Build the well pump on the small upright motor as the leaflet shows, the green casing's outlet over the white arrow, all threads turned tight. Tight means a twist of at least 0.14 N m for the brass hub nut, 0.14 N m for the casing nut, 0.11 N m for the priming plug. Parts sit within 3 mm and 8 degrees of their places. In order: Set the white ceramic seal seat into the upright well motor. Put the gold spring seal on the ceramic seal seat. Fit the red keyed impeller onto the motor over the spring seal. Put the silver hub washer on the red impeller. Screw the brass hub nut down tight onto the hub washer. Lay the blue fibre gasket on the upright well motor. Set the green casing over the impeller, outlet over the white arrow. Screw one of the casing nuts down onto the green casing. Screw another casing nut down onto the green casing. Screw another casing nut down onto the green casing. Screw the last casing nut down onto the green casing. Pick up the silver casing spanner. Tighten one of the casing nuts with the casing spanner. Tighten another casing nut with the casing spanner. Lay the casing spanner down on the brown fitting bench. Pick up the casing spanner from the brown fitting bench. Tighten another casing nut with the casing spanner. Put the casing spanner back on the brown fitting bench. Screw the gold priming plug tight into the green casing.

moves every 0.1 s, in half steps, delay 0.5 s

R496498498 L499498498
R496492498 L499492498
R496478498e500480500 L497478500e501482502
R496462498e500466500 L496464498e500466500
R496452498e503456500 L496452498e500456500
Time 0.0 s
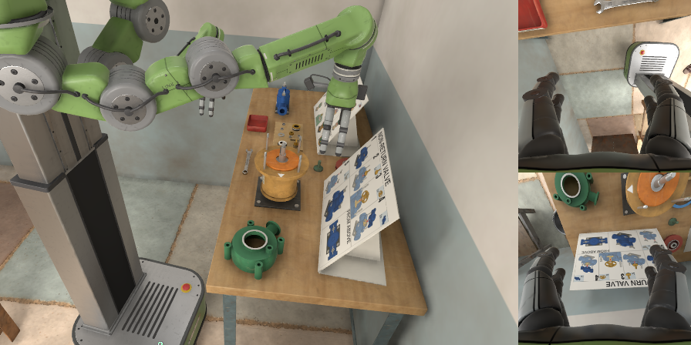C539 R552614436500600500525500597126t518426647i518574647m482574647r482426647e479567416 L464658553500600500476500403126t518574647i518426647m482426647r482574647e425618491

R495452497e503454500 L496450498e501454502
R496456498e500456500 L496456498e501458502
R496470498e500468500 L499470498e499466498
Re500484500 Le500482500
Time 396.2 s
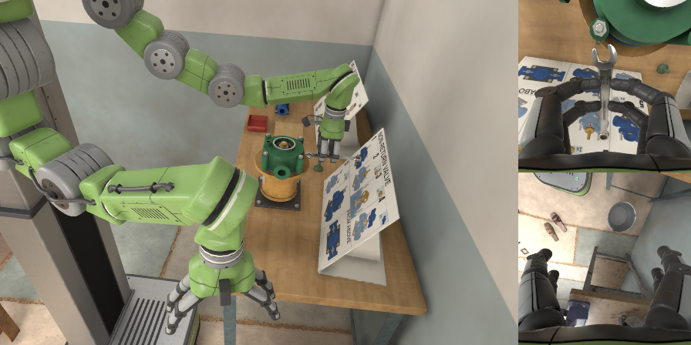C539 R490633326500600499599500515126t518418642i518582642m482582642r482418642e428596363 L560656469500600499508501600009t519513630i518488631m482488630r482512630e483601472

L475480517500486500500t499486491i500522484m500521486r500477482
L455486531501470502500
L442492543501452502500t501485491i500523483m500523485r500476481
L437498547500438500500t501485490i500524482m500524484r500475480
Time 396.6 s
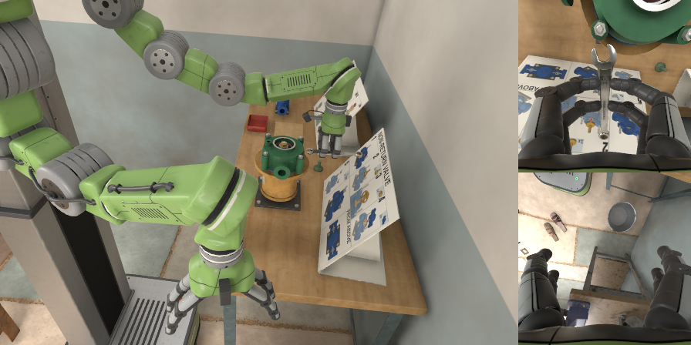C539 R490633326500600499599500515126t518418642i518582642m482582642r482418642e428596363 L560652469500600500508500600009t519513630i518488631m482488630r482512630e483600472

L436498548498430501500
L440498544500426503500i500525480m500524483r500475479
L445500540500426503500
L446500539500426503500
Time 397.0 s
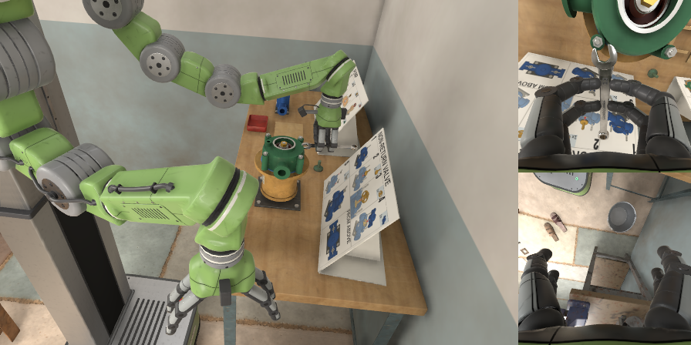C539 R491633326500600499599500515126t518418642i518582642m482582642r482418642e428596363 L553649474500600500491500600009t517513629i518488631m482488630r482512630e476606475

L448500538501426502500
L448500538501426502500
L446500539500426503500
L448500538498426501500
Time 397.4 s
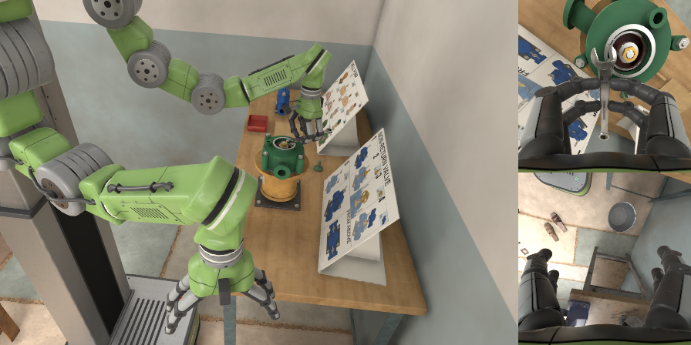C539 R490632326500600499599500515126t518418642i518582642m482582642r482418642e428596363 L540648483501600500442501582009t518513629i518488631m482488630r482512630e466612479

L452500539500428500500
L459498544501428502500
L464498547500426503500
L463500551500428503500
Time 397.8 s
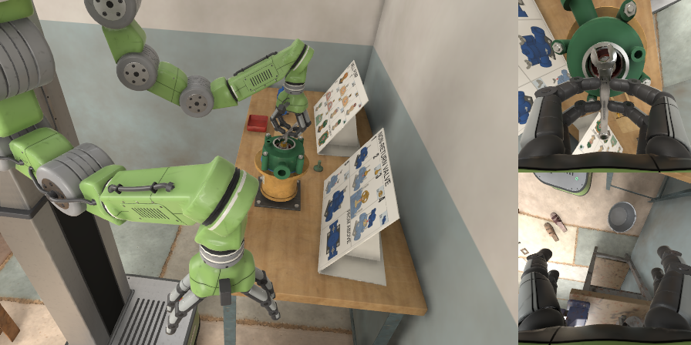C539 R491633326500600499599500515126t518418642i518582642m482582642r482418642e428596363 L529649492501600500408501538009t518513629i518488631m482488630r482512630e456614481

L454500554501430502500
L436500542501442502500
L424500529500456500500
L441508514500472500500
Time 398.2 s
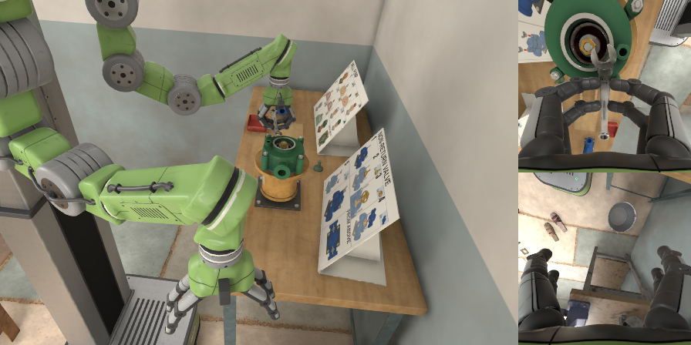C539 R490633326500600499599500515126t518418642i518582642m482582642r482418642e428596363 L519648501500600500401500483009t518513629i518488631m482488630r482512630e449614484

L467516505501488502500
L487514501501496502500
hold
hold
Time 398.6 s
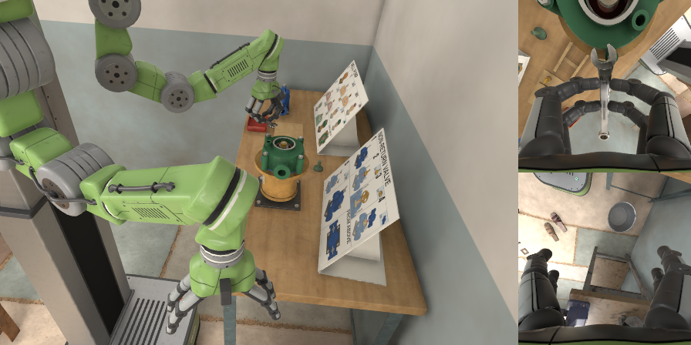C539 R491633326500600499599501515126t518418642i518582642m482582642r482418642e428596363 L508649511500600499420500439009t518513629i518488631m482488630r482512630e439614484

hold
L496506498501502502500
L496516498
L499520498e497510497
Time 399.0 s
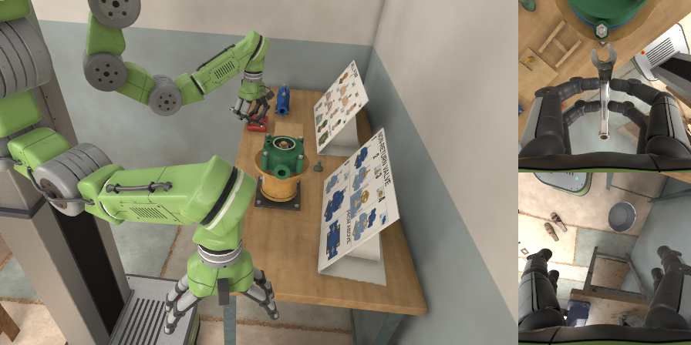C539 R490633326500600499599500515126t518418642i518582642m482582642r482418642e428596363 L502651512500600500427500432009t518513629i518488631m482488630r482512630e436617483

L502520499e496508498
L502516496e497506497
L502510496e499502498
Li500526479m500524484r500474478
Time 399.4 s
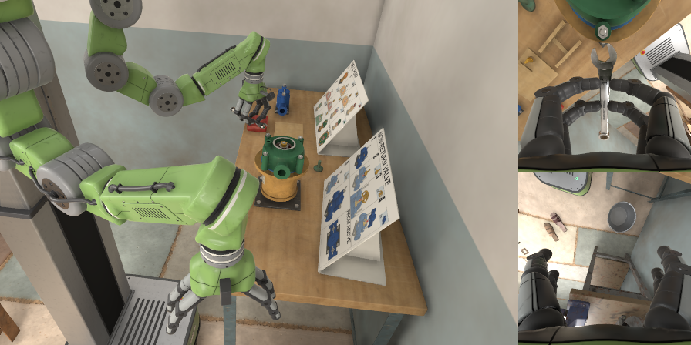C539 R490633326500600499599500515126t518418642i518582642m482582642r482418642e428596363 L502653512499600500426500432009t518513629i518488631m482488630r482512630e436618483

L497500500
hold
hold
L502498496500504497500
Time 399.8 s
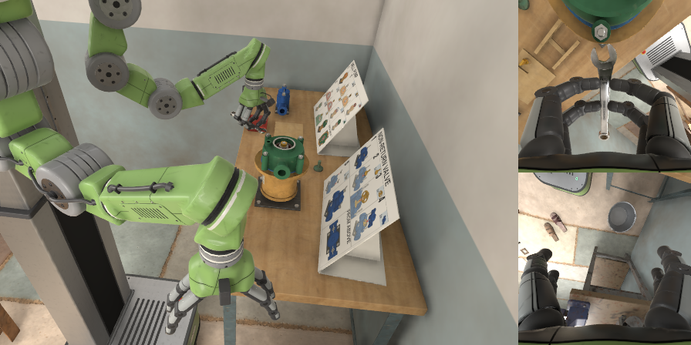C539 R491633326500600499599500515126t518418642i518582642m482582642r482418642e428596363 L502657511499600500426500432009t518513629i518488631m482488630r482512630e435619483

L508498493500508497500
L509498498499510498500
L507500505500510500500e508492503
Re500502500 L508500509500516500500e508488503
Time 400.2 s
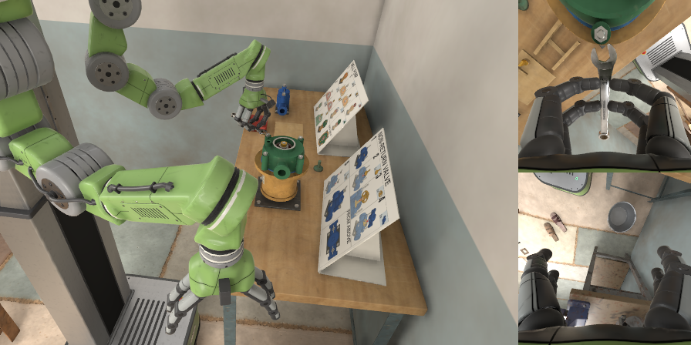C539 R490633326500600499599500515126t518418642i518582642m482582642r482418642e428596363 L502657511499600500426500432009t518513629i518488631m482488630r482512630e435619483

L509498508500524500500
L511498509502524499500
L511498509502522499500
L510498505500518500500
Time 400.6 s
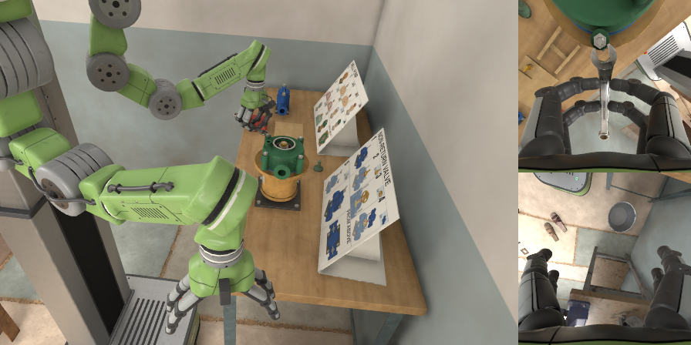C539 R490633326500600499599500515126t518418642i518582642m482582642r482418642e428596363 L504657511500600500422500437009t518513629i518488631m482488630r482512630e436618483

L507498502500514500500
hold
L502498499
L499498498
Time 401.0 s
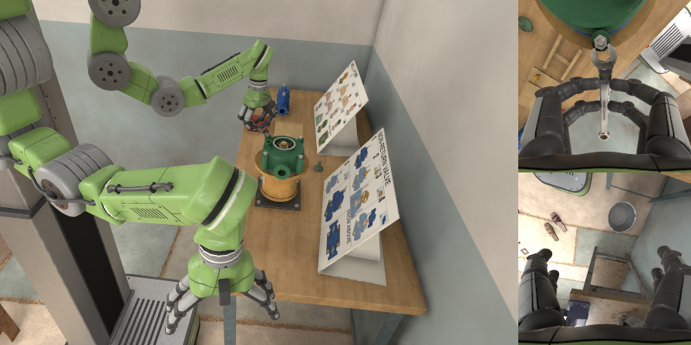C539 R490633326500600499599500515126t518418642i518582642m482582642r482418642e428596363 L507657512501600500413501451009t518513629i518488631m482488630r482512630e438617484

hold
hold
L500498497
L502498493
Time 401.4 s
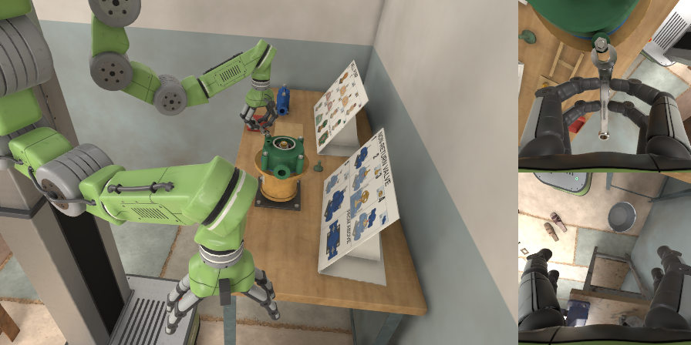C539 R490633326500600499599500515126t518418642i518582642m482582642r482418642e428596363 L508657513500600500409500459009t518513629i518488631m482488630r482512630e439616484

L503498492
L505500493t500485491i500526478m500523485
L502498496500502500500
L500498497
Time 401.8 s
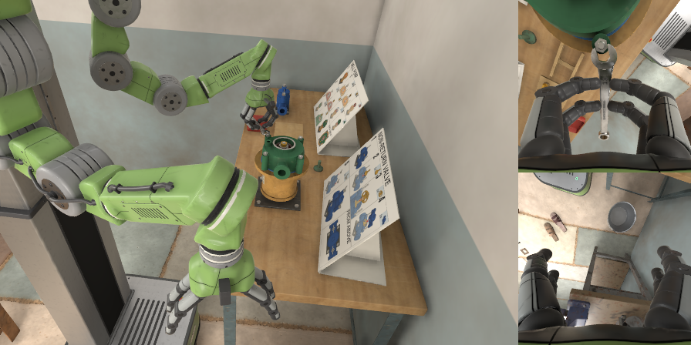C539 R490633326500600499599500515126t518418642i518582642m482582642r482418642e428596363 L508657512501600500409501458009t518513629i518488631m482488630r482512630e439616484

hold
hold
hold
L504498502500516500500
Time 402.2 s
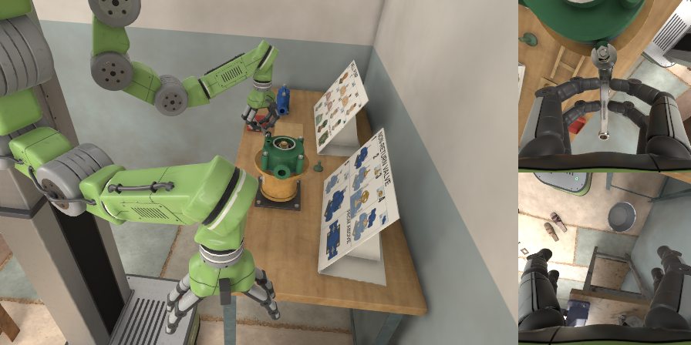C539 R490633326500600499599500515126t518418642i518582642m482582642r482418642e428596363 L509657511500600500409501459009t518513629i518488631m482488630r482512630e440616484

L512498505500534500500
L515498505500540500500
L514498504500540500500
L515498502502540499500
L515498502502540499500
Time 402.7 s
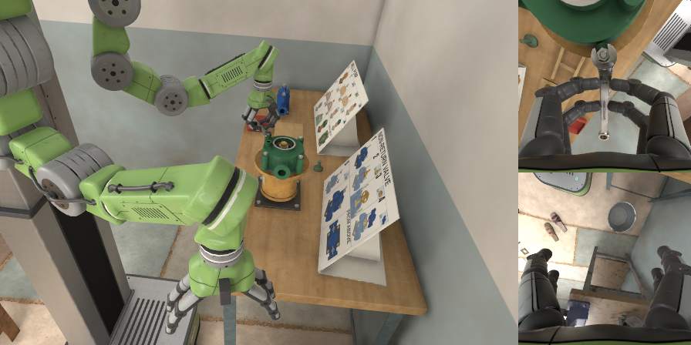C539 R490633326500600499599500515126t518418642i518582642m482582642r482418642e428596363 L510657511500600500408500460009t518513629i518488631m482488630r482512630e441616484

L516498500500540500500
L514498498500540500500
L516498497499540498500
L514498495500540500500
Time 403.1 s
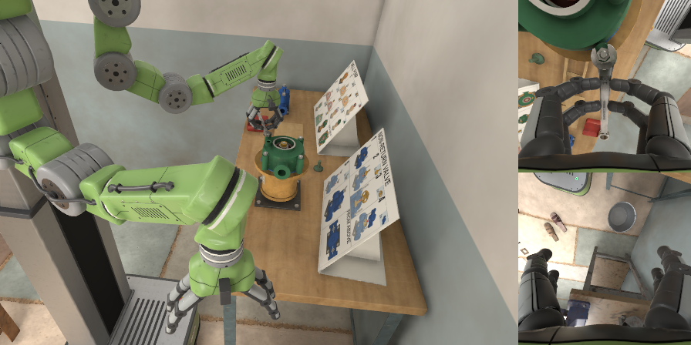C539 R491633326500600499599500515126t518418642i518582642m482582642r482418642e428596363 L514657512500600500401500489009t518513629i518488631m482488630r482512630e444614485

L514496495502542499500
L513498494500540500500i500526477m499523486
L510498494500532500500
L506498495500522500500
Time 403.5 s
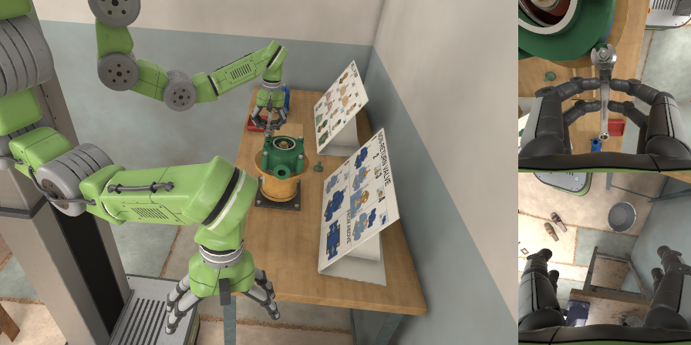C539 R491633326500600499599500515126t518418642i518582642m482582642r482418642e428596363 L518657512500600500402500519009t518513630i518488631m482488630r482512630e447613486

L500498497499512498500
L499498498
L497498500500504500500
hold
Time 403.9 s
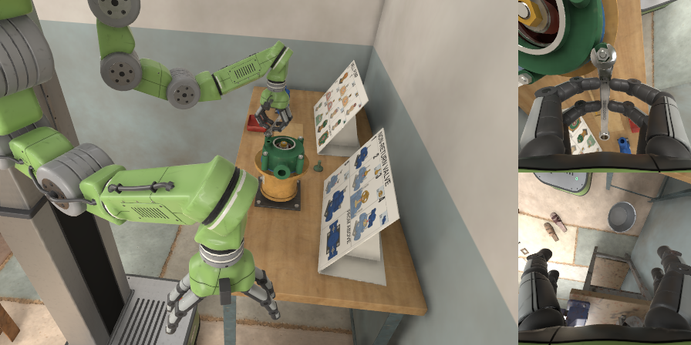C539 R491633326500600499599500515126t518418642i518582642m482582642r482418642e428596363 L521657511500600500411500546009t518513630i518488631m482488630r482512630e450611486

hold
L493498501500494500500
L491498502500486500500
L493498504500490500500
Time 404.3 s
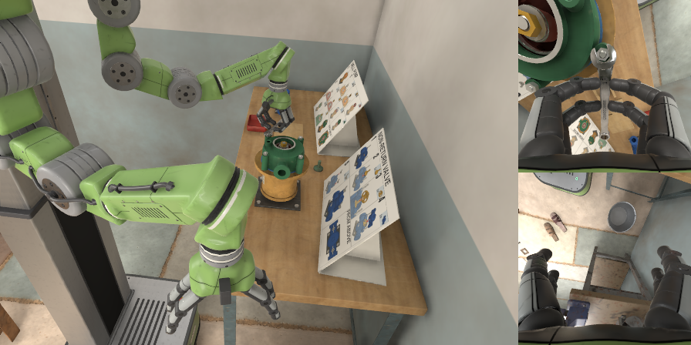C539 R490633326500600499599500515126t518418642i518582642m482582642r482418642e428596363 L522657511501600500414501552009t518513630i518488631m482488630r482512631e450611486

L495498504
L498498507
L498498507t500486491i499526476m499523486r499474476
hold
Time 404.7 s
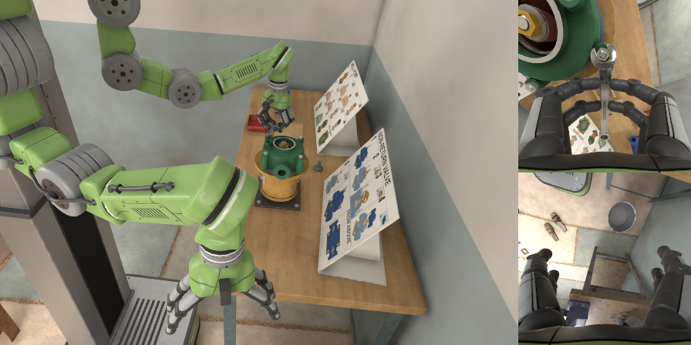C539 R491633326500600499599500515126t518418642i518582642m482582642r482418642e428596363 L522657511501600500413501549009t518513630i518488631m482488630r482512631e449611486

L497498503
hold
hold
L498498504
